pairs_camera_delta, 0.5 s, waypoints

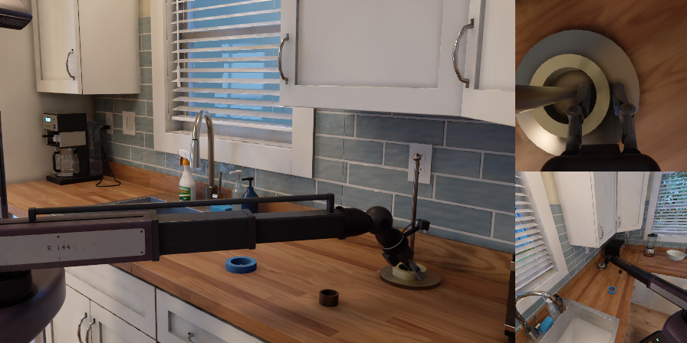R 418 268 1387, 59 74 32, 29 17 -94, 24. Camera 531, 1 -98 -17

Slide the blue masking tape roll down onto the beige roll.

position x=-8 y=-20 z=-6 rotation rx=+2.5 ry=+1.5 rz=-8.2
